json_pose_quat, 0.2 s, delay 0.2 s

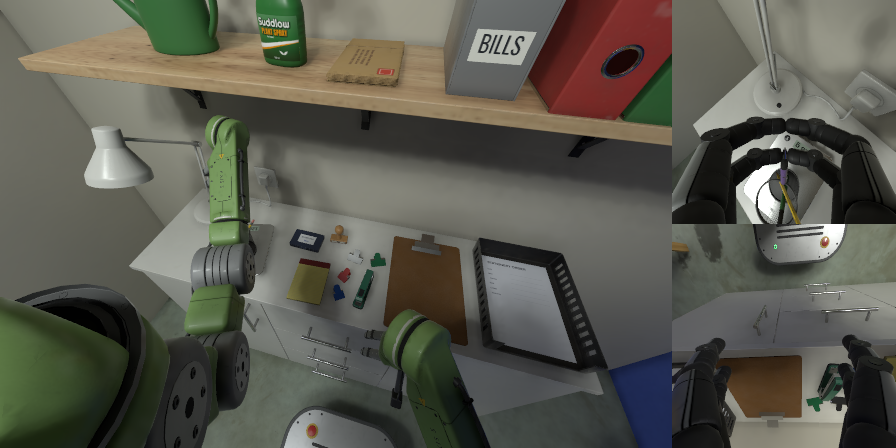R 305 -71 110, 24 -5 -97, 4 100 -4, 126, tips 18 -74 147, 18 74 147, -18 74 147, -18 -74 147. L 630 524 227, 27 50 -82, 71 -68 -18, 0, tips 19 8 130, 18 -5 130, -18 -8 131, -18 11 131. Camera 109 22 732, 65 17 -74, 26 -97 0
{"right": {"position": [0.305, -0.071, 0.110], "rotation": [0.119, 0.019, 0.992, -0.022], "gripper": 0.126, "thumb": [0.018, -0.074, 0.147], "index": [0.018, 0.074, 0.147], "middle": [-0.018, 0.074, 0.147], "ring": [-0.018, -0.074, 0.147]}, "left": {"position": [0.630, 0.524, 0.227], "rotation": [0.192, -0.888, -0.352, -0.227], "gripper": 0.000, "thumb": [0.019, 0.008, 0.130], "index": [0.018, -0.005, 0.130], "middle": [-0.018, -0.008, 0.131], "ring": [-0.018, 0.011, 0.131]}}

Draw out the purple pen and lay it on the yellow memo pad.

{"left": {"position": [0.652, 0.448, 0.215], "rotation": [0.125, -0.884, -0.358, -0.273], "thumb": [0.019, 0.006, 0.129], "index": [0.018, -0.002, 0.128], "middle": [-0.018, -0.004, 0.129], "ring": [-0.018, 0.007, 0.129]}}
